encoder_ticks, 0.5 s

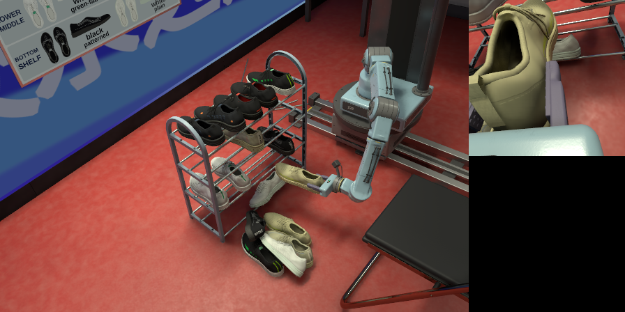R joints -32 83 -16 68 -85 102 -65, 619 53 253, 3 -99 -15, -100 -3 0, 56. Torso joints 9. Base. Camera 1738 748 1593, -51 -54 -67, -66 75 -10
1682,2992,1868,2817,1083,3210,1309,56,9,0,0,2048

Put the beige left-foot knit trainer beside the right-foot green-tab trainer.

1737,3009,1824,2705,1084,3234,1199,48,9,0,0,2048
